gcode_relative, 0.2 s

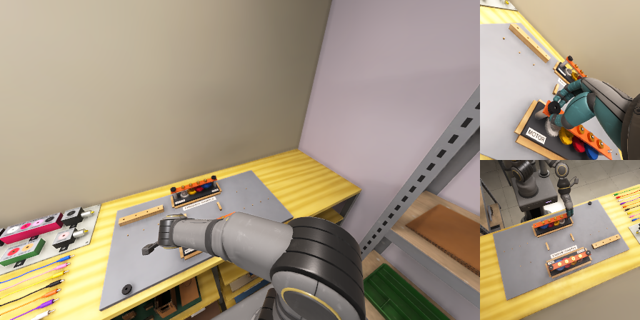R 405 169 95, 5 0 -100, 99 -11 5, 21, tips 9 23 104, 20 57 105, 6 56 105. Base. Camera 20 121 624, 76 -35 -55, -42 -91 0

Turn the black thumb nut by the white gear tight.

G91 G1 X0.0 Y0.0 Z0.0 A0.0 B0.0 C0.0 S30.4
M100 (thumb) 1.9 -4.4 0.0
M100 (index) 0.0 2.2 0.0
M100 (middle) -0.1 6.3 -0.9
